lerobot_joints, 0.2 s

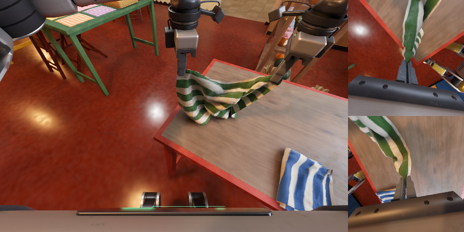R joints 92 62 -77 105 94 -103 -15, 426 -300 1017, 1 0 -100, 85 -52 1, 5. L joints 103 8 -92 78 103 -92 -14, 454 -22 1017, 0 0 -100, -99 -10 0, 2. Torso joints 392. Base. Head 0 54. Camera 113 0 1255, 58 0 -81, 0 -100 0
{"right_j1.pos": 92.2, "right_j2.pos": 62.1, "right_j3.pos": -77.4, "right_j4.pos": 104.6, "right_j5.pos": 94.3, "right_j6.pos": -103.3, "right_j7.pos": -15.5, "right_grip.pos": 4, "left_j1.pos": 103.0, "left_j2.pos": 7.7, "left_j3.pos": -92.4, "left_j4.pos": 78.4, "left_j5.pos": 102.6, "left_j6.pos": -92.0, "left_j7.pos": -13.5, "left_grip.pos": 2, "t1.pos": 392.0, "forward.pos": 0.0, "left.pos": 0.0, "turn_left.pos": 0.0, "pan.pos": 0.0, "tilt.pos": 54.3}

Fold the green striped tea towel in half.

{"right_j1.pos": 95.2, "right_j2.pos": 65.0, "right_j3.pos": -76.7, "right_j4.pos": 108.0, "right_j5.pos": 97.6, "right_j6.pos": -106.1, "right_j7.pos": -14.2, "right_grip.pos": 6, "left_j1.pos": 105.3, "left_j2.pos": 7.5, "left_j3.pos": -92.0, "left_j4.pos": 77.0, "left_j5.pos": 104.7, "left_j6.pos": -93.5, "left_j7.pos": -21.0, "left_grip.pos": 0, "t1.pos": 390.9, "forward.pos": 0.0, "left.pos": 0.0, "turn_left.pos": 0.0, "pan.pos": 0.0, "tilt.pos": 54.2}
